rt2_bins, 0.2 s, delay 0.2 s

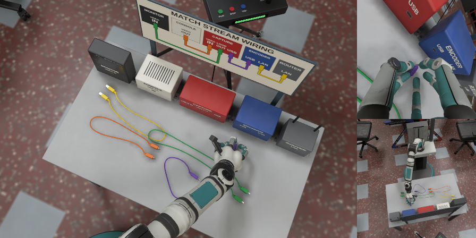R 759 -227 41, 68 -1 -73, -4 -100 -2, 31, tips 0 -23 147, 23 -7 146, 14 20 146, -14 19 147, -22 -7 147. Base. Camera 388 -180 1403, 27 13 -95, 42 -91 0

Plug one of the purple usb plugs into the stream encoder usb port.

0 128 128 123 127 129 127 205 128 128 128 128 128 128 128 128 128 128 128 128 128 128 128 128 128 128
